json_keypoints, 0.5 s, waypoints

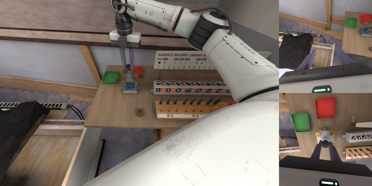R 569 -179 185, 0 0 -100, -66 -75 0, 29. L 450 310 325, 49 -9 -87, -17 -99 1, 85. Base. Head -26 50. Camera 139 -34 489, 57 -29 -77, -45 -90 0
{"right": {"points": [568.7, -179.5, 305.3, 584.8, -160.7, 185.3, 552.3, -198.0, 185.3]}, "left": {"points": [390.5, 320.9, 428.5, 440.9, 258.6, 325.1, 458.5, 361.7, 324.4]}, "base": [0.0, 0.0, 0.000], "head": [-0.462, 0.874]}

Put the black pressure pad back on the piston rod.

{"right": {"points": [569.3, -179.1, 300.3, 581.9, -164.1, 180.2, 555.9, -193.9, 180.3]}, "base": [0.1, 0.0, 0.000]}
